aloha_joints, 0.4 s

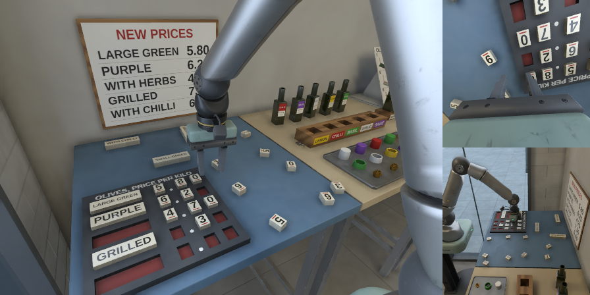R joints 0 24 6 113 -3 44 18, 502 42 59, 0 0 -100, 18 98 0, 41. Torso joints 475. Base. Camera 53 264 413, 76 -42 -50, -47 -88 2
[-0.003, 0.419, 0.103, 1.964, -0.055, 0.761, 0.321, 0.37, 0.475, 0.000, 0.000, 0.000]

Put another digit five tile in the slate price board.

[0.147, 0.484, 0.025, 1.851, -0.019, 0.806, 0.302, 0.37, 0.475, 0.000, 0.000, 0.000]
